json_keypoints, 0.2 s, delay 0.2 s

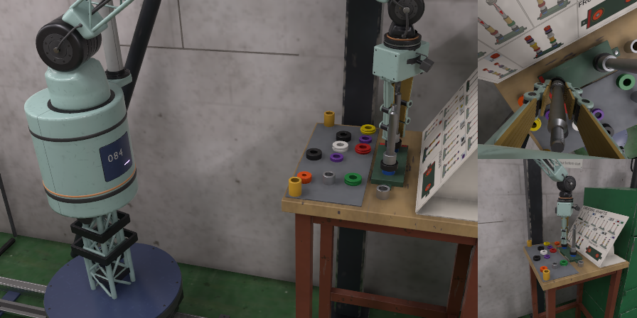R 882 295 939, 0 0 -100, -38 -92 0, 31. Base. Camera 1267 -1086 1653, -47 73 -49, 86 51 -5
{"arm": {"points": [882.5, 295.2, 1058.5, 892.2, 318.8, 938.5, 872.7, 271.4, 938.6]}, "base": [0.0, 0.0, 0.000]}

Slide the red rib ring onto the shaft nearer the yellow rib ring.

{"arm": {"points": [880.6, 295.4, 1058.5, 894.0, 328.1, 938.4, 866.8, 262.2, 938.6]}}
